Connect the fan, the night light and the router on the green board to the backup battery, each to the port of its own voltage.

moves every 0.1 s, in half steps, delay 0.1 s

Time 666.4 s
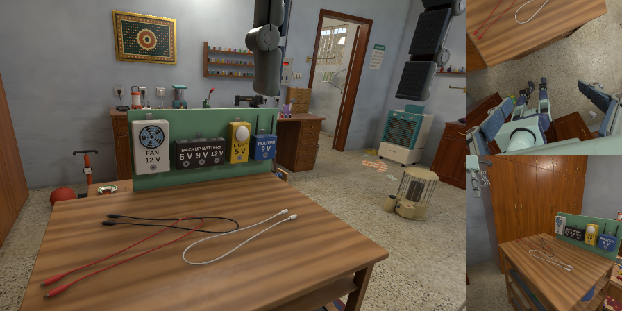C520 R524505305500600500595500531138e501434220

hold
B501499500
B502497501
B504493501
B506490502
B509487503
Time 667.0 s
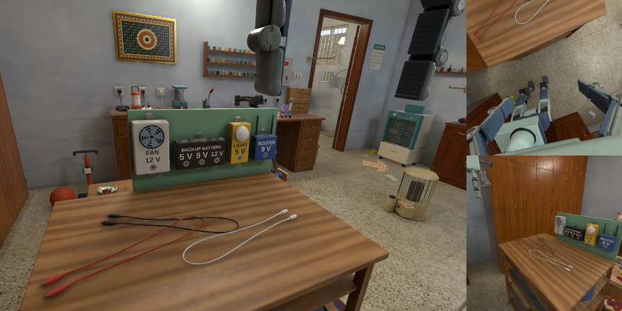C520 R525505307500600500595500531138e502434222

B511484504
B513481504
B514478504
B516475505
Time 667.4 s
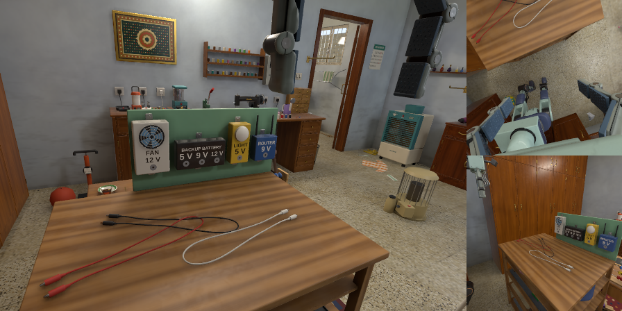C520 R530505314500600500595500532138e508434230

B518473506
B519471506
B520468507
B521467507
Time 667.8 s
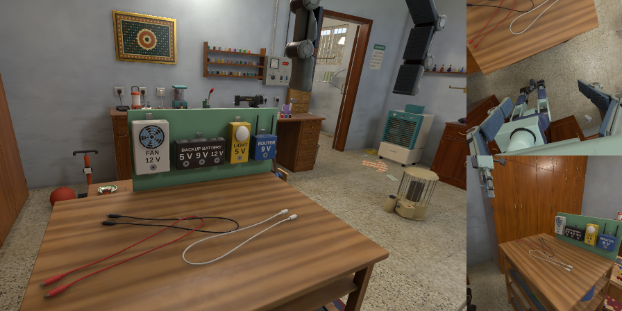C520 R537505326500600500594500534138e517434242

B523466507
B524464507
B524463508
B524463508
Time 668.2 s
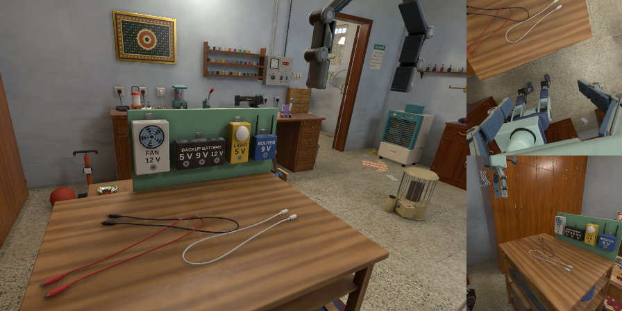C520 R546505341500600500593500536138e528434257

B525461508
B525461508
B526461508
B525462508
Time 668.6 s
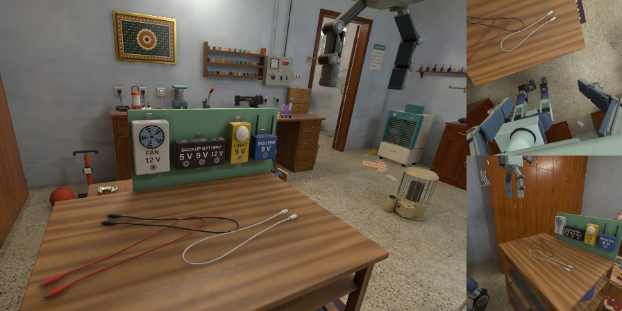C520 R555505358500600500592500538138e540434274

B525463508
B524464508
B523465508
B522466507
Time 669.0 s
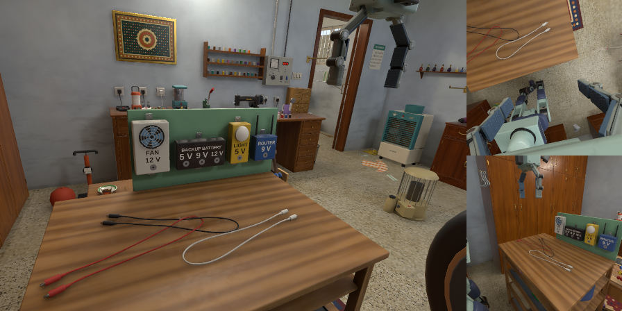C520 R563505375500600500591500541138e550434290

B521468506
B520469506
B518471506
B517474506
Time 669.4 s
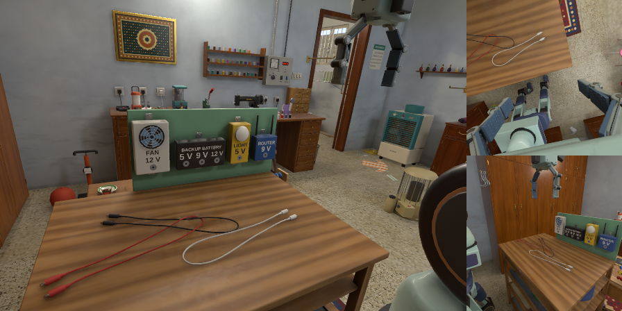C520 R570505389500600499591500543138e558434303

B516477505
B514480504
B512482504
B509485503
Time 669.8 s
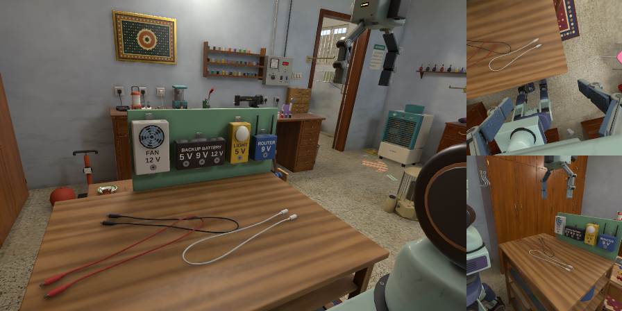C520 R575505399500600499590500544138e564434313

B507488502
B505491502
B504495502
hold
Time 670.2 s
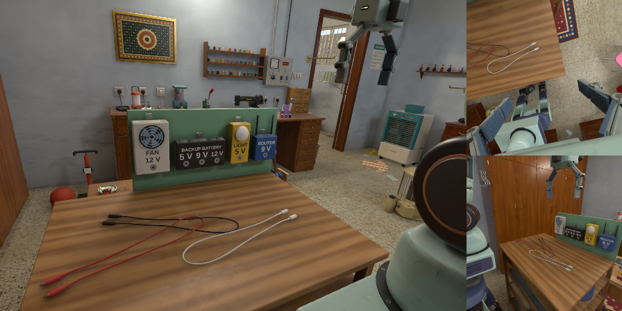C520 R577505404500600499590501545138e566434317

hold
hold
hold
hold
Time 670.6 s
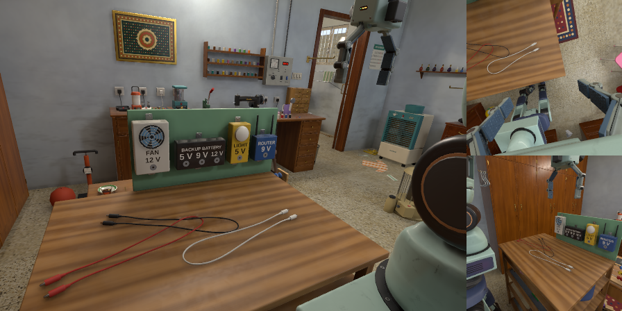C520 R577505404500600500590500545138e566434317

hold
R480508500500500500484
R457516502500500500468
R431526508502498499500
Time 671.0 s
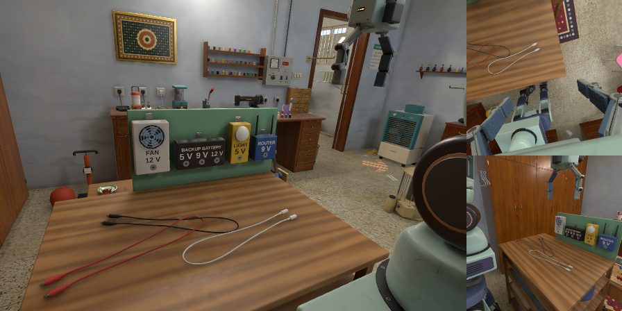C520 R573506404500600499589501545126e566434316

R414536509503494501463
R400546509506488504500
R390554509510484507475
R385558509510480508500
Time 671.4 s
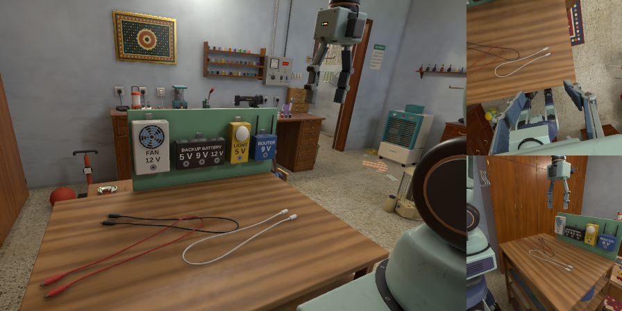C520 R552516406498600504586500552084e563434317

R383558510510476508474
R386560511511474510500
R388560510512474512474
R388562510513474514500
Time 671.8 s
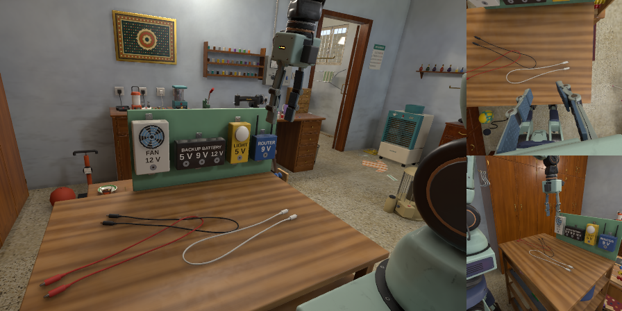C520 R526529409490599510575501567051e559435321

R388564510513472514475
R388564510513472514500
R388562510511472515500
R388566510511470515500
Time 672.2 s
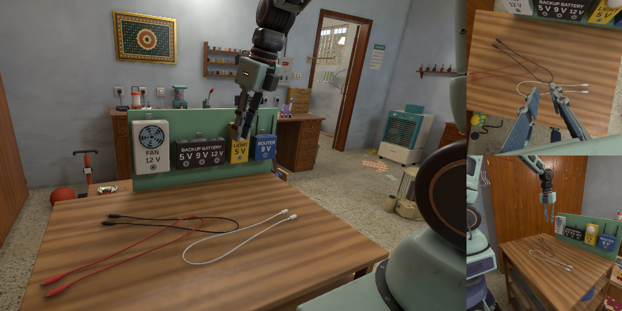C520 R502543411478596515559501581026e553437329

R389568512512470516500
R392566510510470517500
R392566510508470518500
R393568512508470516500
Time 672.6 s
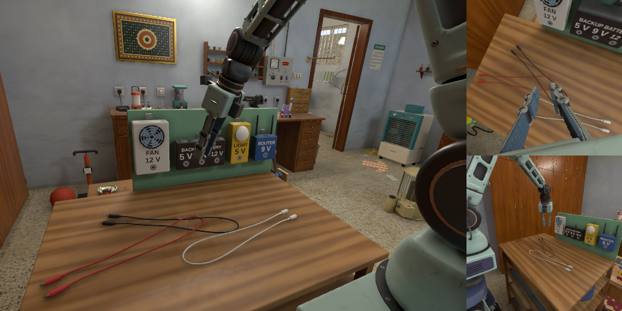C520 R477559413464592515539500592026e545444342

R393570512506470517500
R394572509506472517500
R395572511506474517500
R394574509504474518500
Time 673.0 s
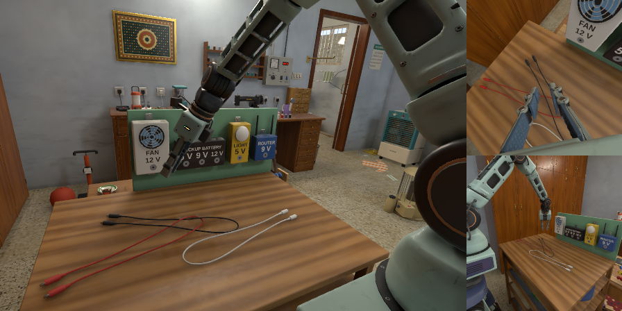C520 R454574414451587509519500598026e539459360

R399576511503476516500
R409574509503478516500
R419570507502480514500
R437560507501486511500
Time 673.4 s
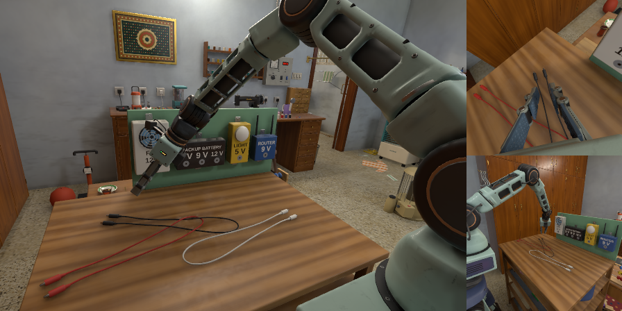C520 R433590416441581501502500600026e532480375

R450552506501492506500
R468542506
R482530504
R492516502501500502500
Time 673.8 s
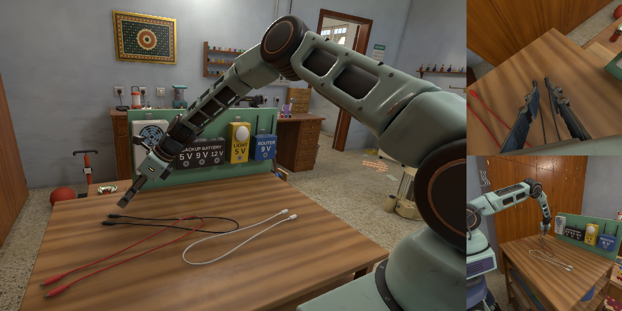C520 R425600416439579498498500600026e527491378

hold
hold
hold
R486512504
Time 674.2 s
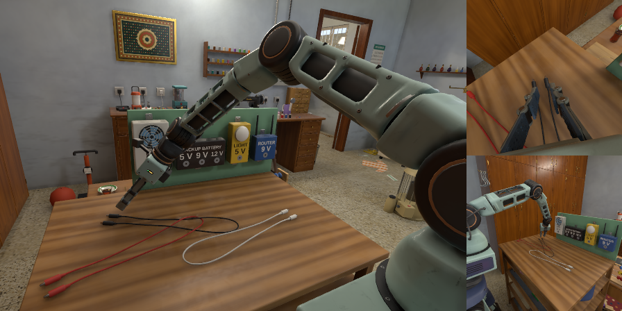C520 R425601416439579499498500600026e527492378

R475524507
R470536507
R474538505
R478536504
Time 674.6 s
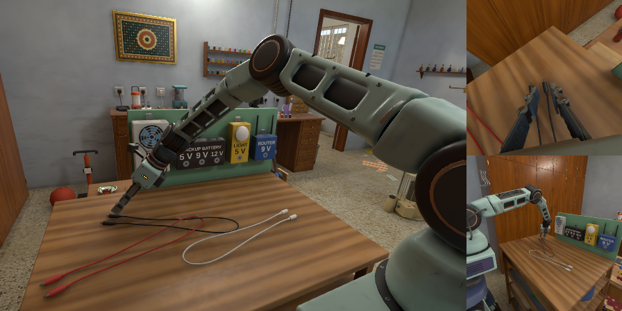C520 R419607418439579498498500600026e522501378

R480528500
R485520500
R489514501
hold
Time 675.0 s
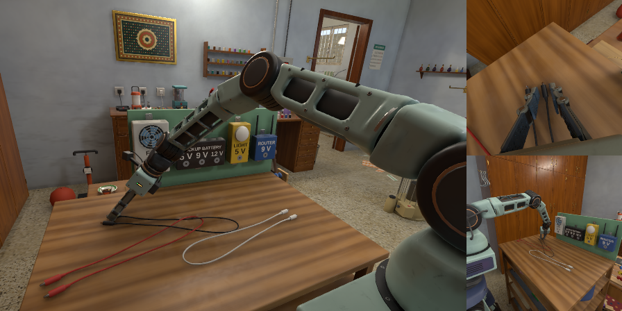C520 R416612418439579498498500600026e518506378

hold
R498508501500500500474
hold
hold
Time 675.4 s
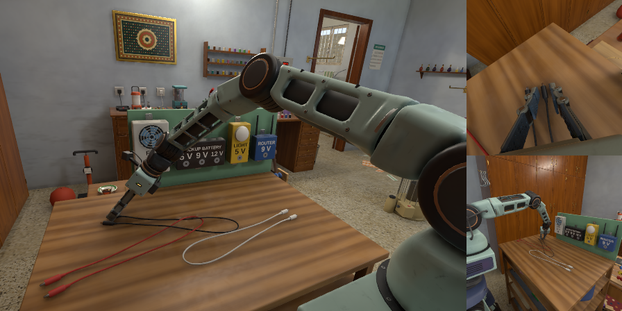C520 R416612418438579498497501600022e518507378

R500506500
hold
hold
hold
